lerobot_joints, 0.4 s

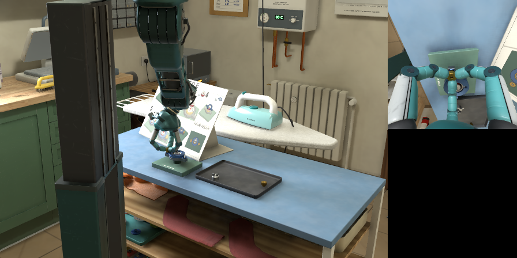R joints -92 40 45 37 -100 70, -2 477 58, 0 0 -100, 91 40 0, 14, tips 0 -17 135, 13 7 135, -13 7 134. Torso joints 812. Base. Camera 307 -1081 691, -13 94 -32, 99 14 1
{"j1.pos": -92.0, "j2.pos": 39.9, "j3.pos": 45.2, "j4.pos": 37.1, "j5.pos": -99.8, "j6.pos": 69.8, "grip.pos": 9, "thumb_x.pos": 0.0, "thumb_y.pos": -16.6, "thumb_z.pos": 135.0, "index_x.pos": 12.6, "index_y.pos": 7.2, "index_z.pos": 135.0, "middle_x.pos": -12.8, "middle_y.pos": 7.4, "middle_z.pos": 134.4, "t1.pos": 811.5, "forward.pos": 0.0, "left.pos": 0.0, "turn_left.pos": 0.0}

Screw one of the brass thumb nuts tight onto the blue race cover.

{"j1.pos": -92.3, "j2.pos": 26.1, "j3.pos": 70.3, "j4.pos": 35.5, "j5.pos": -77.8, "j6.pos": 115.4, "grip.pos": 0, "thumb_x.pos": 0.0, "thumb_y.pos": -6.8, "thumb_z.pos": 129.4, "index_x.pos": -1.0, "index_y.pos": -0.3, "index_z.pos": 125.0, "middle_x.pos": -0.7, "middle_y.pos": 0.3, "middle_z.pos": 125.5, "t1.pos": 811.6, "forward.pos": -0.1, "left.pos": 0.0, "turn_left.pos": 0.0}
